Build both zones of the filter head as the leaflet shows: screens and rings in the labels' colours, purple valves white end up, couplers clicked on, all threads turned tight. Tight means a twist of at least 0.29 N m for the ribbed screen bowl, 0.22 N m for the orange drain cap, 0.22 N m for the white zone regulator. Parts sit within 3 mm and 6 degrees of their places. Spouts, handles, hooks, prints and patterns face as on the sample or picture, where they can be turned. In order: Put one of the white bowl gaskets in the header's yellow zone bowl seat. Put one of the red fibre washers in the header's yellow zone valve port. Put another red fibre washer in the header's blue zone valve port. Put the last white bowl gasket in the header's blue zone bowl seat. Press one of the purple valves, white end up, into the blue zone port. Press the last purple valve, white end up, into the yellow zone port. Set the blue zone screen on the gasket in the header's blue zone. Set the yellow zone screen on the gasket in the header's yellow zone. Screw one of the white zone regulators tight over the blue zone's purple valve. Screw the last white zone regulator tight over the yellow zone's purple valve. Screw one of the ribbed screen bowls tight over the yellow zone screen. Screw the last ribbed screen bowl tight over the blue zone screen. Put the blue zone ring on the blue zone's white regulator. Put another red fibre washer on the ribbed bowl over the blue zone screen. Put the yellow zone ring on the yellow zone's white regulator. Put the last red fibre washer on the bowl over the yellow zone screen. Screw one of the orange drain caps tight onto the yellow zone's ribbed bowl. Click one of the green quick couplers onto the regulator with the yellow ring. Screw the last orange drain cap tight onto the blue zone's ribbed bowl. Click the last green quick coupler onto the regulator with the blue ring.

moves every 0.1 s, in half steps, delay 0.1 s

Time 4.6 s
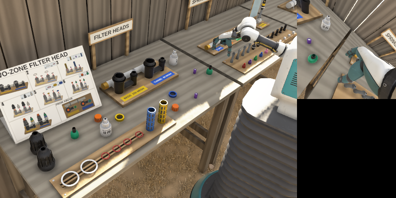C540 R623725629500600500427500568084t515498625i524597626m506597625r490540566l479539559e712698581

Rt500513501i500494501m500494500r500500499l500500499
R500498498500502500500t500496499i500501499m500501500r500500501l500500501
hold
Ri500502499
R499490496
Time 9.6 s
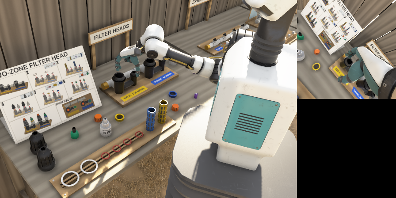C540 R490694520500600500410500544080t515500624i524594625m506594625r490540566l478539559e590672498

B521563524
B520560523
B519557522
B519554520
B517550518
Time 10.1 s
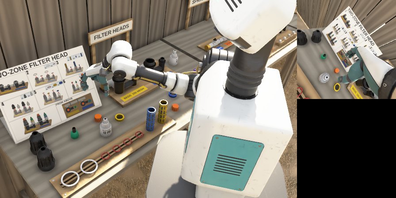C540 R460694483500600500407500536080t515500624i524594625m506594625r490540566l478539559e562672470

B515545517
B514541516
B513535513
B511530511
B509525510
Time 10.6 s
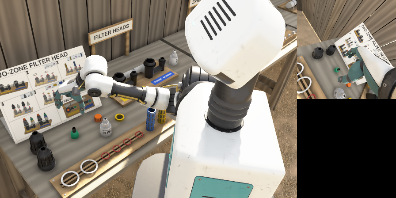C540 R441694455500600500405500530080t515500624i524594625m506594625r490540566l478539559e541672446

B506519507
B505514505
B503508503
hold
hold
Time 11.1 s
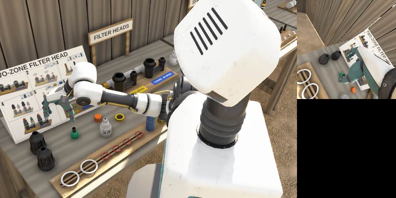C540 R436694447500600500404500528080t515500624i524594625m506594625r490540566l478539559e536672440

R520526487500504500500
R535558474500506500500
R546580461500508500500
R550586460500510500500
R553590461500510500500
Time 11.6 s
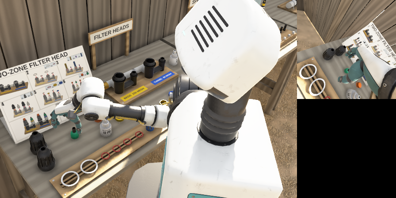C540 R444707442500600500406500533080t515500624i524594625m506594625r490540566l478539559e543677433

R551590464502510500500
R551592464502510500500
R549592464500510500500
R544578469500508500500
R535562474500506500500
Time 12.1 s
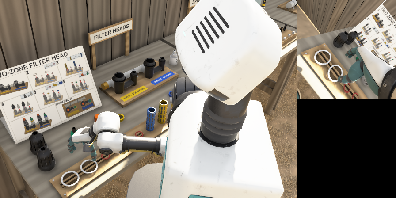C540 R458732433500600500409500542080t515500624i524594625m506594625r490540566l478539559e558686413

R519534483
hold
hold
hold
hold
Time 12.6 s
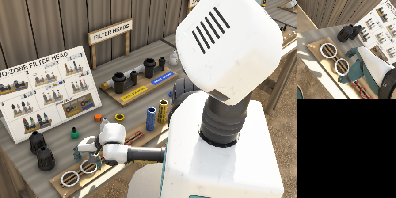C540 R461738431500600500410500543080t515500624i524594625m506594625r490540566l478539559e562687406

hold
R497496497
R497494495
R497496497
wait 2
R498500498t500502500i500498500m500499500
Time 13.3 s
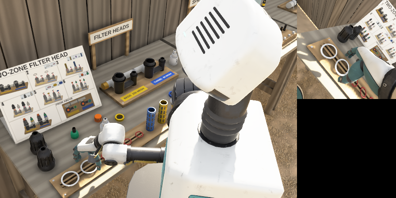C540 R461738430500600500410500543080t515500624i524594625m506594625r490540566l478539559e562688405

R500512500t500505501
R500526502t500512501i500494501m500495500r500500498l501500498
R500530500t500501500i500499500m500498500r500499500l501500500
R498524498t500497500r500499500
R500512498r500500501l500500501
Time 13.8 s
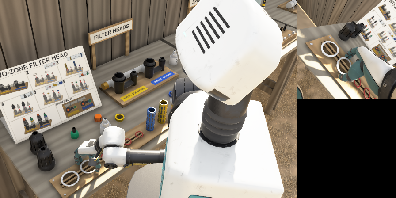C540 R461743431500600500410500543070t515506625i523590626m506591625r490540566l479539559e561688404

hold
Rm500501500
Rt500497499
Rt500502499i500494500m500495500
R504500499
R504494499t500506500i500494500
Rt500506500i500496500m500495500
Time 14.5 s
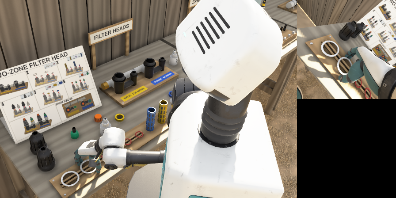C540 R461744431499600500410499543068t515505624i524586625m506588625r490540566l479539559e561688404

R500494500i500498500m500499500r500500499
Rt500504500i500498500m500499500r500500498l500500498
Rt500504500i500497500m500498500r500500497
Ri500496500r500500497l500500497
hold
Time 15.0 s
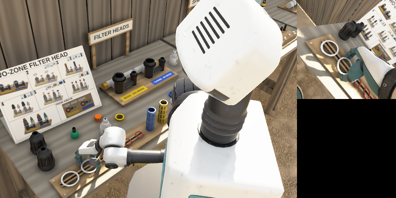C540 R462743431500600500410500543062t515508624i524585625m506585625r490540564l478539558e562688404

Rt501504500r500501498
hold
R498492498
R498468509500504498500
R499442523500510498500
R499438549500516500500
